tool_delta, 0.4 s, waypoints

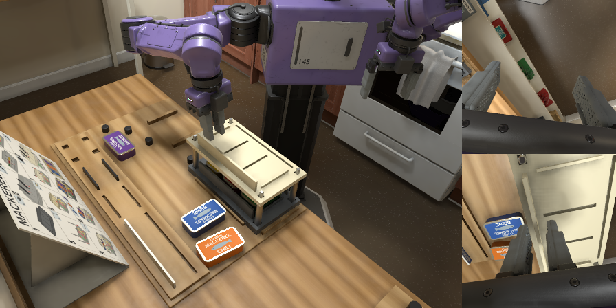R -18 558 702, 12 99 -4, 76 -7 65, 22. L 404 499 804, 0 100 0, 100 0 4, 94. Base. Camera 757, 3 67 74, 100 -4 0

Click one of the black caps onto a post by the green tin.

R613504544506474499508 L501500500500500500500 B500500500
